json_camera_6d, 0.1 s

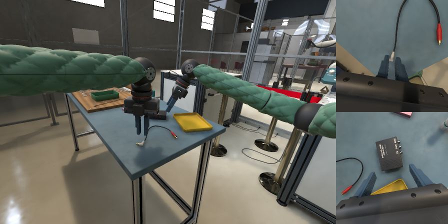R 4 -29 771, -48 81 34, 4 -37 93, 84. L -92 69 550, -5 93 37, 98 11 -14, 16. Camera 323, 5 -93 -37
{"right": {"position": [0.004, -0.029, 0.771], "rotation": [-0.875, -0.463, -0.143, 0.041, -0.366, 0.930], "gripper": 0.084}, "left": {"position": [-0.092, 0.069, 0.550], "rotation": [0.166, -0.354, 0.920, 0.985, 0.106, -0.137], "gripper": 0.016}}

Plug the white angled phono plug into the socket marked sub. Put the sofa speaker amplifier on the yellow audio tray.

{"right": {"position": [0.002, -0.024, 0.772], "rotation": [-0.875, -0.462, -0.144, 0.040, -0.366, 0.930], "gripper": 0.084}, "left": {"position": [-0.090, 0.074, 0.551], "rotation": [0.175, -0.352, 0.920, 0.983, 0.109, -0.145], "gripper": 0.016}}
